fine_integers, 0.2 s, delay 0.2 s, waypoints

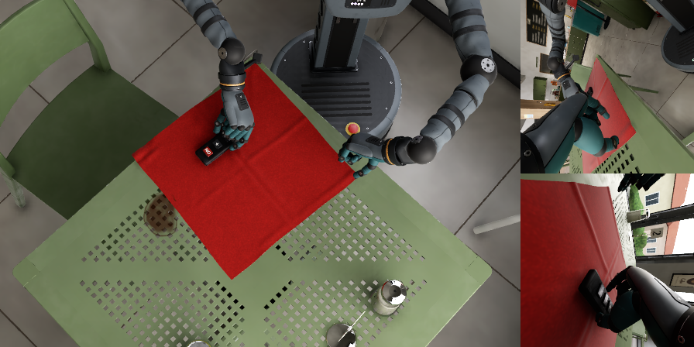R 403 -361 771, 38 -48 -79, 79 61 1, 30, tips 13 16 124, 14 75 125, 6 46 63, -10 43 56, -22 41 51. L 495 -69 799, 30 -40 -87, 79 61 -1, 22, tips 15 -21 125, 15 -73 125, 6 -43 74, -10 -40 66, -22 -40 59. Camera 1123 -352 2541, -33 4 -94, 4 100 2
40347,-36112,77126,11139,22686,-3672,2957,1328,1562,12433,1392,7482,12532,636,4557,6253,-991,4313,5570,-2177,4139,5066,49532,-6898,79924,11702,23879,-3191,2203,1524,-2092,12455,1520,-7271,12547,638,-4318,7376,-982,-4007,6607,-2175,-3953,5926

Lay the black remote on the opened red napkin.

40754,-36111,79126,11251,22754,-3740,3804,1476,1032,12430,1446,8190,12531,636,4346,6918,-990,4153,5978,-2130,3881,5472,49553,-6862,79948,11637,23874,-3243,2301,1525,-2019,12414,1488,-7331,12520,636,-4326,7395,-987,-4023,6577,-2159,-3955,5931
